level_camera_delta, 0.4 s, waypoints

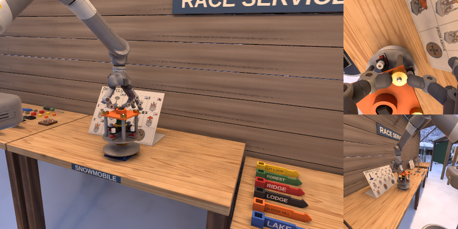R -242 283 1084, 0 100 0, 76 0 65, 23, tips 0 -26 158, 30 95 176, 0 20 160, -30 101 174. Base. Camera 496, 1 27 96, 100 -5 0

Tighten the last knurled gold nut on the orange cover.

R500496500500501500519t500492501i500521488m500510500r500515490 B500500500
